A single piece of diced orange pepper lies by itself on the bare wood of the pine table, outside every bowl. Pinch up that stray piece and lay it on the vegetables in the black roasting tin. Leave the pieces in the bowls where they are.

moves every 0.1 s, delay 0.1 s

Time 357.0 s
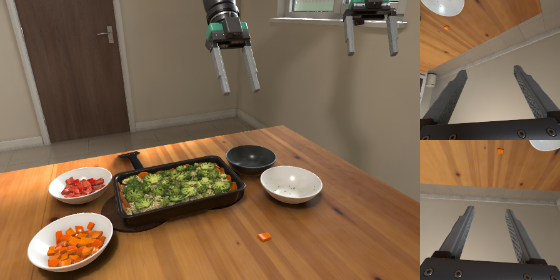C524 R517540392520579442595500532053e515474485 L593526420491574434599500486080e608474521

B527511500
B511504500
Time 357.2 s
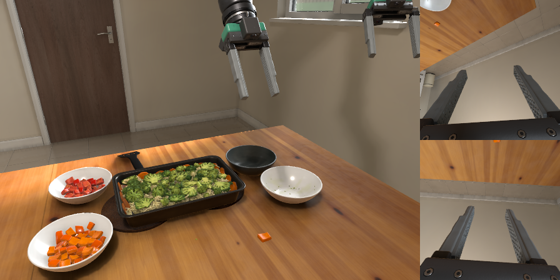C524 R525540384520579442595500532053e522474478 L601526413491574434599500486080e615474514

hold
hold
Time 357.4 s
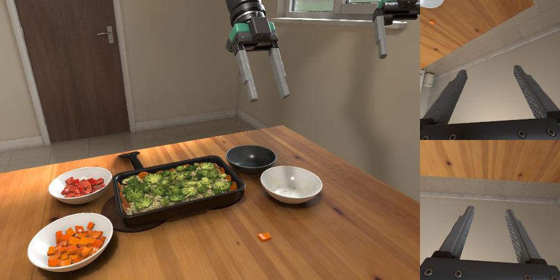C524 R527540382520579442595500532053e525474475 L603526410490574434599500486080e617474511

hold
hold
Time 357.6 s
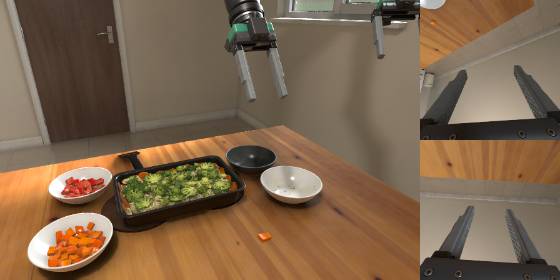C524 R526540382520579442595500532053e524474475 L602527411490574434599500486080e617474511

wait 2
R500502500 L500502500
R500505500e500505500 L500505500e500505500
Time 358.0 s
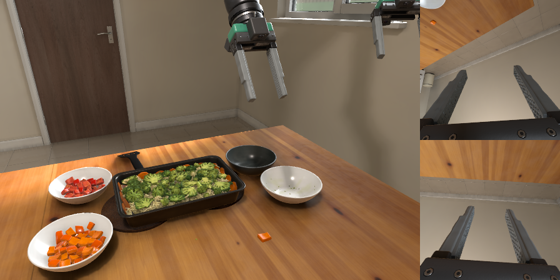C524 R526540382520579442595500532053e524474476 L602526411490574434599500486080e617474512

R500511500e500511500 L500511500e500511500
R500516500e500518500 L500516500e500518500
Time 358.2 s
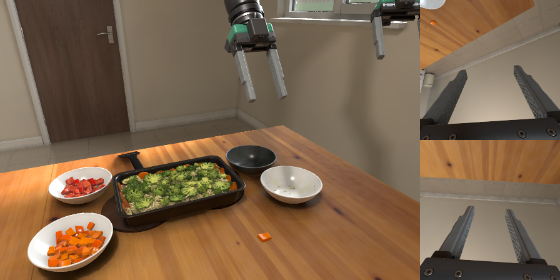C524 R526541382520579442595500532053e524474475 L602527411490574434599500486080e617474512

R500522500e500522500 L500522500e500522500
R500526500e500524499 L500526500e500524500
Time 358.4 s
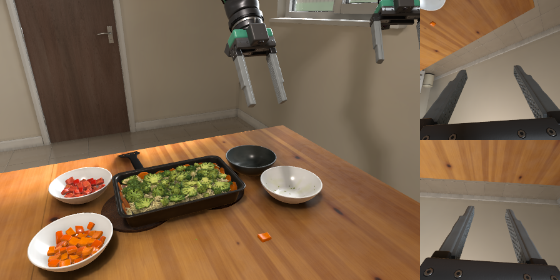C524 R526544382520579442595500532053e524477475 L602530411490574434599500486080e617477511

R500530500e500525498 L500530500e500525499
R500529500e500525499 L500529500e500525499
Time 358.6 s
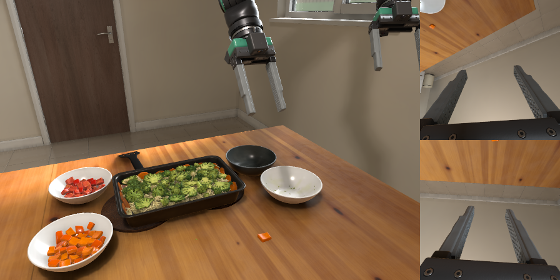C524 R526548382520579442595500532053e524481475 L602534411490575434599500486080e617481511

R500527500e500525499 L500527500e500525500
R500525500e500525500 L500525500e500525500
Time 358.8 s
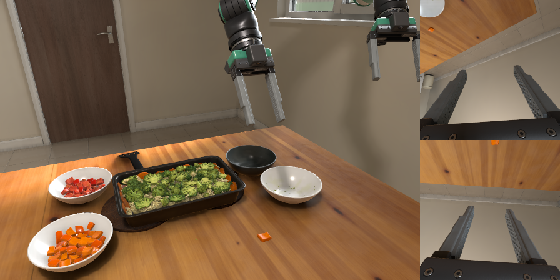C524 R526554382520579442595500532053e524486475 L602540411490574434599500486080e617486511

R500525500e500525500 L500525500e500525500
R500525500e500525500 L500524500e500525500
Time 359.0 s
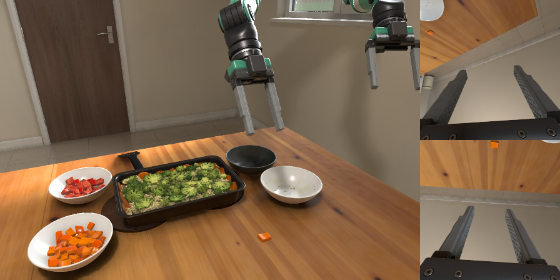C524 R526558382520579442595500532053e524490475 L602544411490574434599500486080e617490511

R500525500e500525500 L500525500e500525500
R500524500e500525500 L500524500e500525500
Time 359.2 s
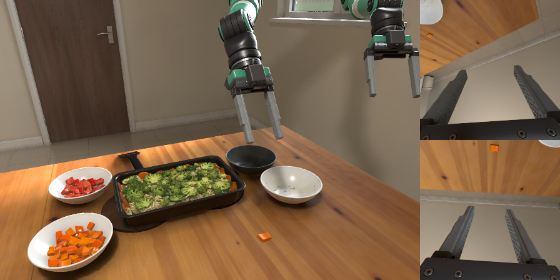C524 R526563382520579442595500532053e524495475 L602549411490574434599500486080e617495511

R500525500e500525500 L500526500e500525500
R500524500e500525500 L500525500e500525500
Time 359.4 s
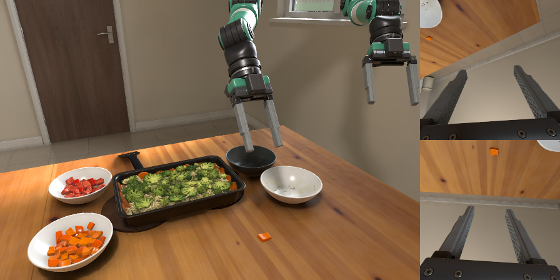C524 R526567382520579442595500532053e524499475 L602553411490574434599500486080e617499511

R500524500e500525500 L500524500e500525500
R500524500e500525500 L500524500e500525500
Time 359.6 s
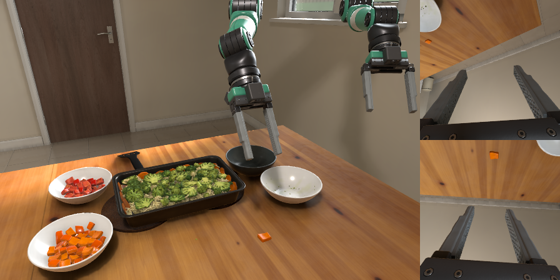C524 R526572382520579442595500532053e524504475 L602558411490574434599500486080e617503511

R500526500e500525500 L500525500e500525500
R500525500e500525500 L500525500e500525500
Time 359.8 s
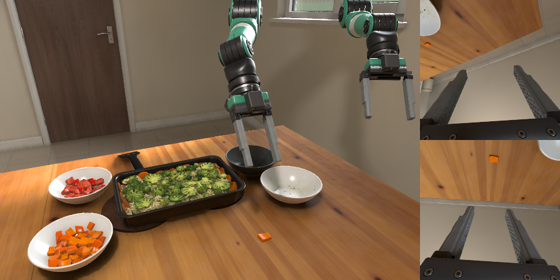C524 R526576382520579442595500532053e524508475 L602562411490574434599500486080e617508511

R500525500e500525500 L500525500e500525500
R500524500e500525501 L500524500e500525500
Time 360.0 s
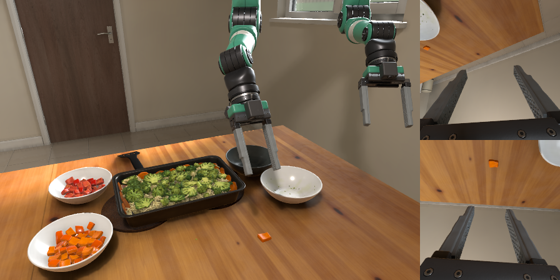C524 R526579382520579442595500532053e524512475 L602566411490574434599500486080e617512511

R500526501e500525500 L500525500e500525500
R500524500e500525500 L500524500e500525500
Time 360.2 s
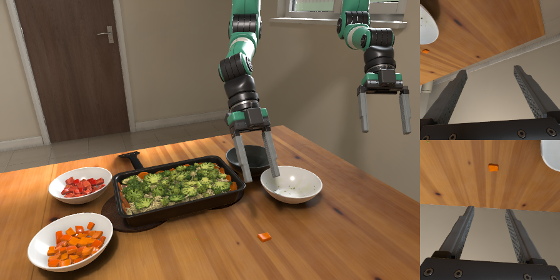C524 R526585382520579442595500532053e524517475 L602571411490574434599500486080e617517511

R500525500e500525500 L500525500e500525500
R500524500e500525500 L500525500e500525500
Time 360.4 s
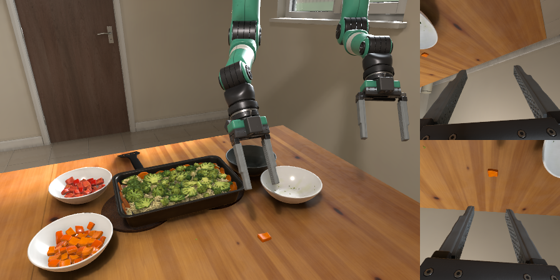C524 R526589382520579442595500532053e524521475 L602575411490574434599500486080e617521511

R500525500e500525500 L500525500e500525500
R500523500e500525501 L500523500e500525500
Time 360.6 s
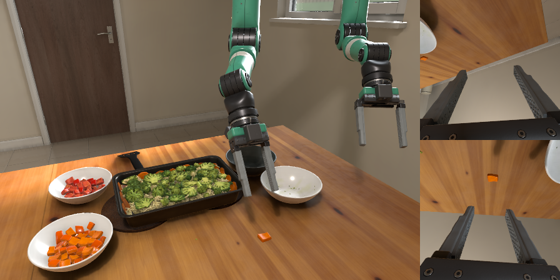C524 R526594382520579442595500532053e524526475 L602580411490574434599500486080e617526511

R500519500e500525502 L500520500e500525501
R500514500e500521502 L500514500e500520501
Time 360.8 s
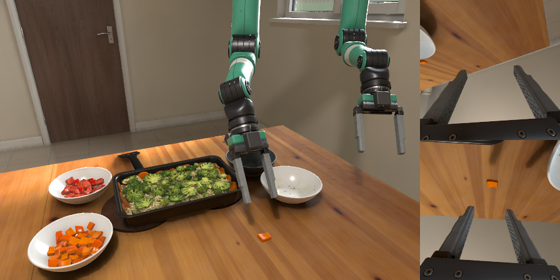C524 R526597382520579442595500532053e524530475 L602583411490574434599500486080e617530511

R500508500e500512501 L500508500e500512501
hold
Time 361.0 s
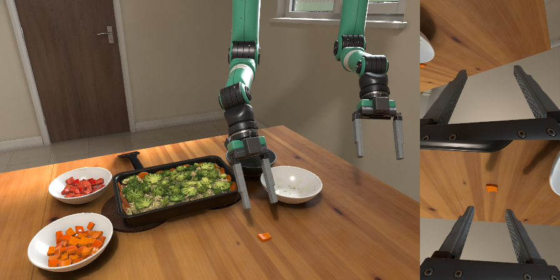C524 R526601382520579442595500532053e524535476 L602587411490574434599500486080e617534511

hold
hold
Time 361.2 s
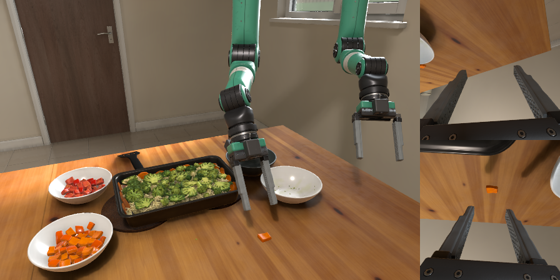C524 R526601382520579442595500532053e524536476 L602588411490574434599500486080e617536511

hold
R502510496501500500500
R504519491502500501500
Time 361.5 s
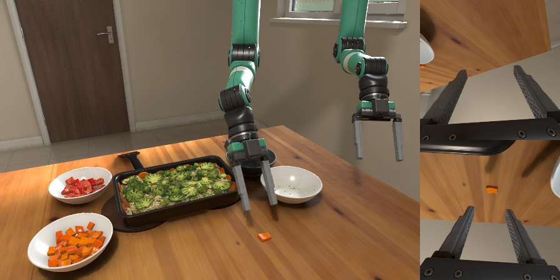C524 R526602382520579442595500532053e524535475 L602588411490574434599500486080e617535511

R505527487502500501500
R505528487502500501500
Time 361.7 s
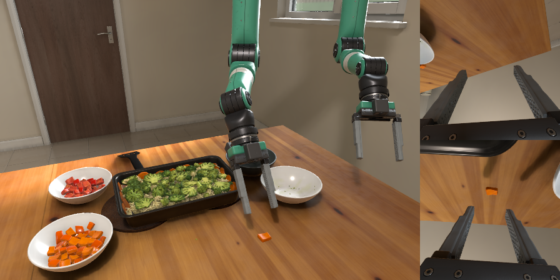C524 R527604381520580443595500532053e524535473 L602588411490574434599500486080e617535511

R504527489502500501500
R503524491
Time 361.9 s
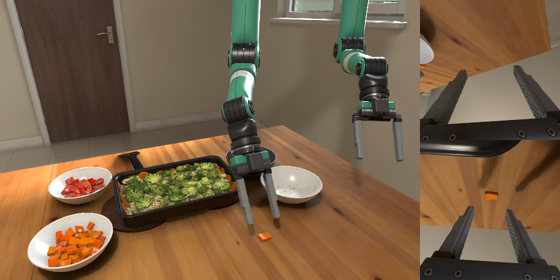C524 R528609379519580444595500532053e523535468 L603588411491574434599500486080e617535511

R502518494
R501514496
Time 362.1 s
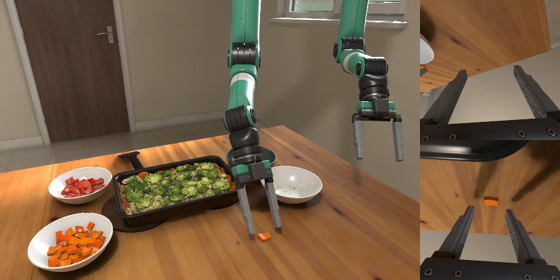C524 R528614377519581445595500532053e523534464 L602588411491574434599500486080e617535511

R501508499
hold
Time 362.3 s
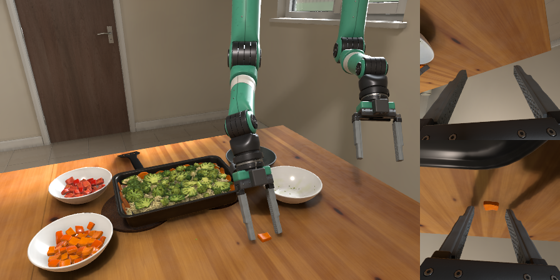C524 R529617376519581445595500532053e523533461 L602588411491574434599500486080e617535511

hold
hold
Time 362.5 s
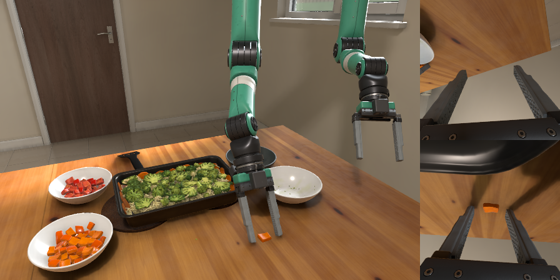C524 R529618376519581445595500532053e523533460 L602588411490574434599500486080e617535511

hold
R500500500501500500467
hold
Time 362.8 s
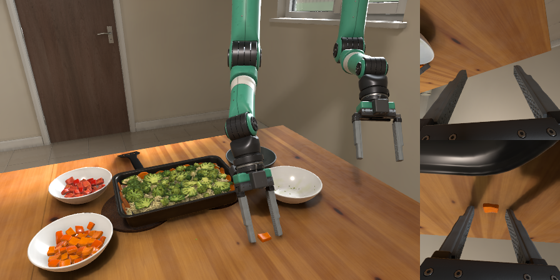C524 R529618376519581445595500532053e523533460 L602588411490574434599500486080e617535511

hold
hold
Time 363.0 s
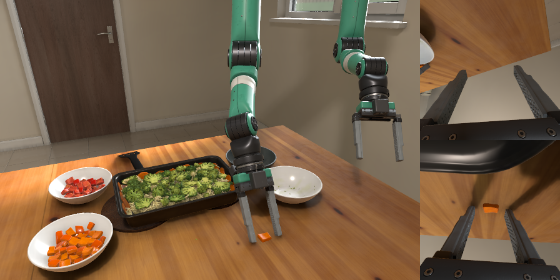C524 R529618376518582445595500532043e523533460 L602588411490574434599500486080e617535511

hold
hold
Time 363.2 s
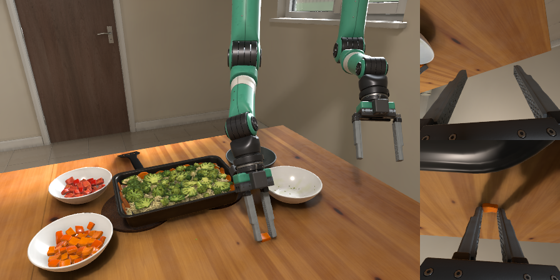C524 R529618376519582445595500532024e523533460 L602588411490574434599500486080e617535511

hold
R500500500500500500495
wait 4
R499488501499500500500
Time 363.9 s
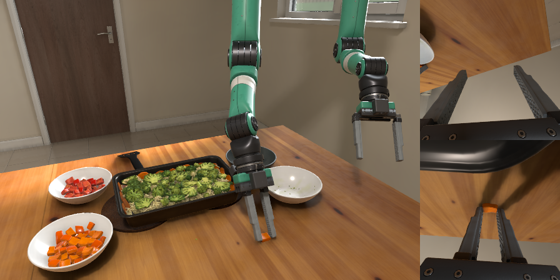C524 R529618376519582445595500532023e523533460 L602588411490574434599500486080e617535511

R496475503499501500500
R489461511498505499500
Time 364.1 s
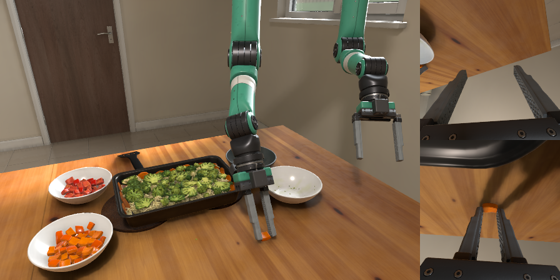C524 R529615376519581445595500532023e523533461 L602588411490574434599500486080e617535511

R480455519498510499500
R471457528497516499500
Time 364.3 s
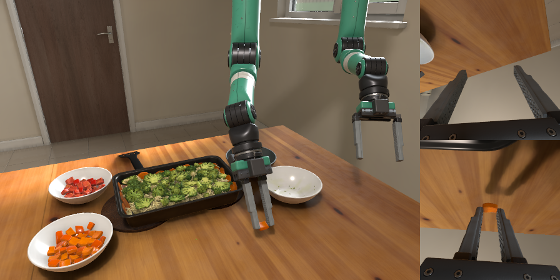C524 R527608378517581444596500529023e523534466 L602588411490574434599500486080e617535511

R464463535497520499500
R459473539497523500500
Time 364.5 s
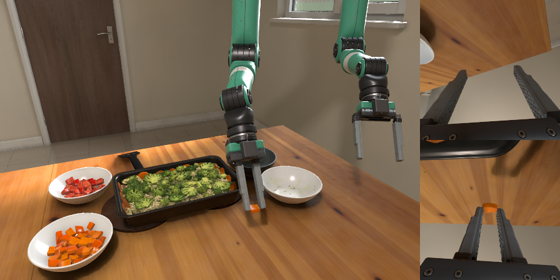C524 R521601383512580441598500520023e524535475 L602588411490574434599500486080e617535511

R455481543498523500500
R453489544498524500500
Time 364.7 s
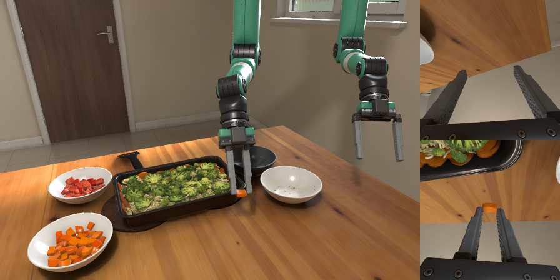C524 R514596390504579439600500506023e526536484 L602588411490574434599500486080e617535511

R452494545499524500500
R453499545499524501500
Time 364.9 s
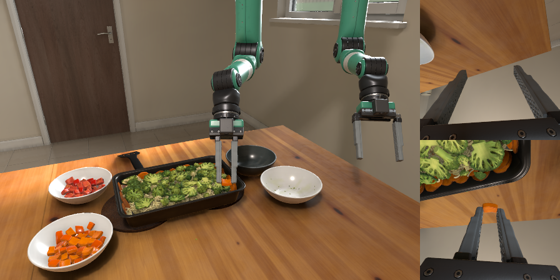C524 R506594398496578438600499492023e529535490 L602588411490574434599500486080e617535511

R454504544499522501500
R459508540499518501500
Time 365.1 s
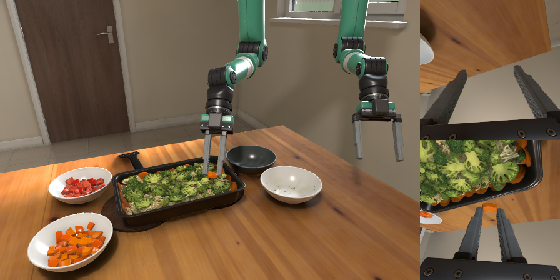C524 R499593403489578438598499482023e533534495 L602588411490574434599500486080e617535511

R466510533500513501500
R479508520
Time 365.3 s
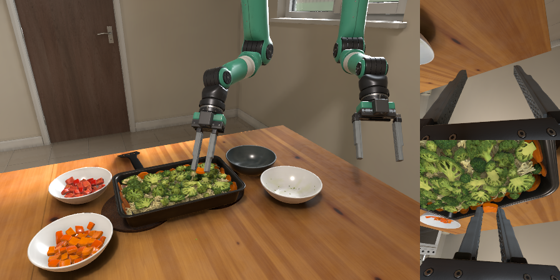C524 R490595412480577440595499468023e537533497 L602588411490574434599500486080e617535511

R490505509
R497502502500501500500
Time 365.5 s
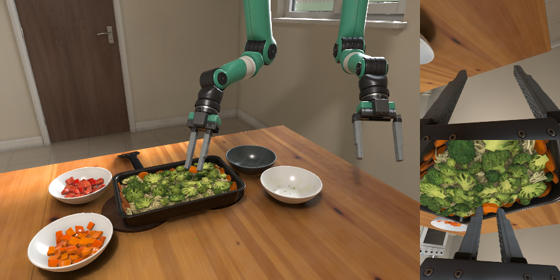C524 R487597416478577441594500465023e539533496 L602588411490574434599500486080e617535511

hold
R500500500
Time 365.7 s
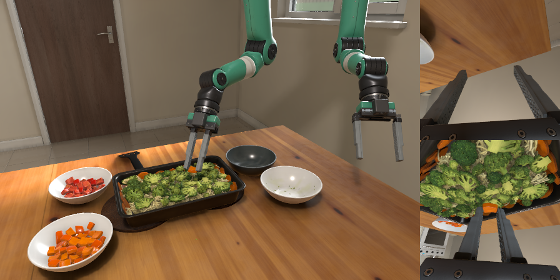C524 R486597416477577441593500464023e539533496 L602588411490574434599500486080e617535511

R500501500
R500506500501500500500
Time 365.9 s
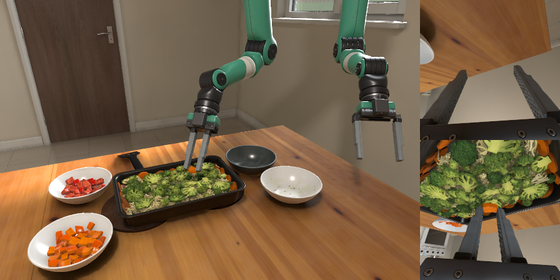C524 R486597416477577441593500464023e540533496 L602588411490574434599500486080e617535511

R500513499
R500516499
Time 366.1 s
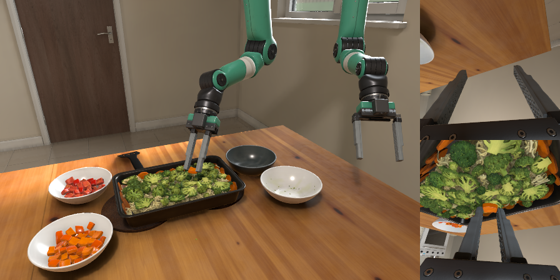C524 R486597416477578441593500464023e539533496 L602588411490574434599500486080e617535511

R500516499501500499500
R500513500
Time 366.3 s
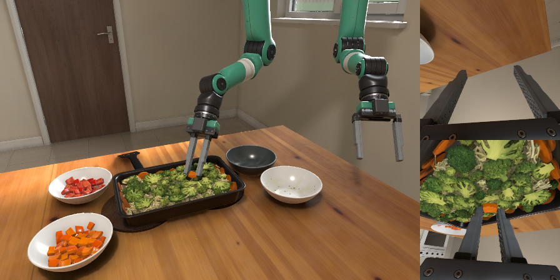C524 R486601416477578442593500464023e538533495 L602588411490574434599500486080e617535511

R500510500
R500505500501500500500
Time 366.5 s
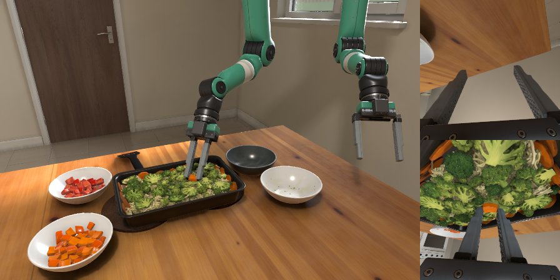C524 R486603416478579442593499464023e538533494 L602588411490574434599500486080e617535511

hold
hold
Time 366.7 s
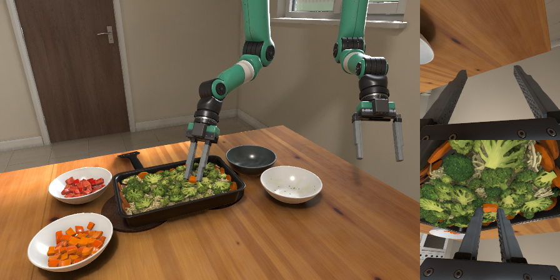C524 R486604416478579442593500464023e537533494 L603588411490574434599500486080e617535511

hold
R500501500500500500527
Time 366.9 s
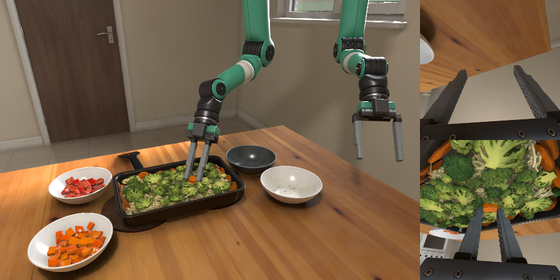C524 R486604416478579443593500464023e537533494 L602588411490574434599500486080e617535511

hold
hold
